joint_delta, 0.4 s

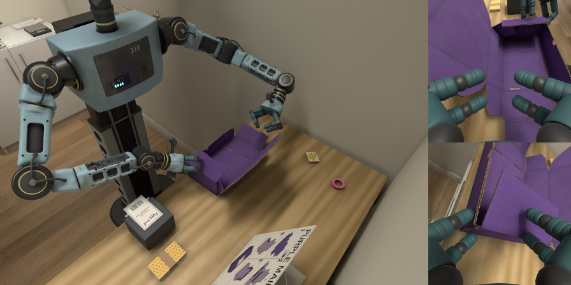R joints 38 42 -86 116 27 -29 60, 354 48 71, 29 73 -62, 79 19 59, 60, tips 18 -38 120, 19 38 120, -19 39 120, -19 -38 120. L joints 14 58 -17 77 119 -82 -11, 454 312 149, 10 -85 -52, -99 -5 -11, 30, tips 19 23 109, 19 -24 110, -19 -23 110, -19 23 109. Torso joints 767. Base. Camera 864 -390 865, -49 52 -70, 73 68 0

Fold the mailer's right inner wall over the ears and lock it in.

R506493493486518504498499t500502500i500500500m500488499r500502499 L325443611509668720708501t500500500i500500500m500500500r500500500 B500500500
